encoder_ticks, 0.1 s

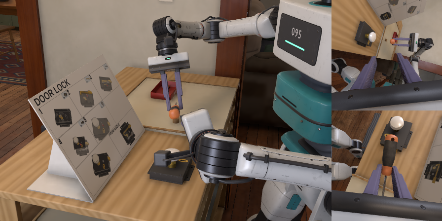R joints 58 58 -54 107 -81 85 -31, 421 -190 131, -6 47 -88, 96 -21 -18, 26. L joints 53 58 -51 85 138 -79 -152, 464 173 216, -10 -93 -36, 27 -38 89, 54. Torso joints 383. Base. Camera 674 896 610, -18 -90 -40, -98 19 2
2704,2710,1432,3270,1128,3015,1693,26,2656,2705,1468,3014,3618,1149,316,54,383,0,0,2048

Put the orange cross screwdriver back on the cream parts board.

2662,2819,1450,3299,1135,2994,1649,0,2656,2704,1468,3014,3618,1149,316,54,383,0,0,2048
